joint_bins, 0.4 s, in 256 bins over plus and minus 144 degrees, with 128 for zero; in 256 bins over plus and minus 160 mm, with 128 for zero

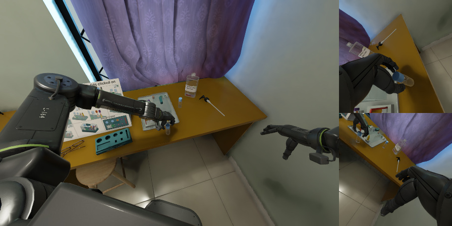R joints 0 72 5 129 73 -69 9, 423 -299 990, 0 0 -100, 88 48 0, 81, tips 13 -10 103, 18 89 104, 3 90 105, -11 90 102, -24 88 86. L joints 89 43 -124 103 48 -26 49, 514 128 831, 0 0 -100, -77 64 0, 40, tips 13 -13 104, 20 -66 106, 5 -66 105, -9 -34 55, -18 -33 50. Torso joints 729. Base. Head 14 49. Camera 129 19 1397, 64 16 -75, 25 -97 0

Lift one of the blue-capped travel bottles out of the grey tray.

128 128 128 128 128 128 128 255 128 128 128 128 128 128 128 128 128 128 128 128 128 128 128 128 128 128 128 128 128 128 69 128 119 128 128 137 128 128 137 128 128 128 128 128 128 128 128 128 128 128 128 128
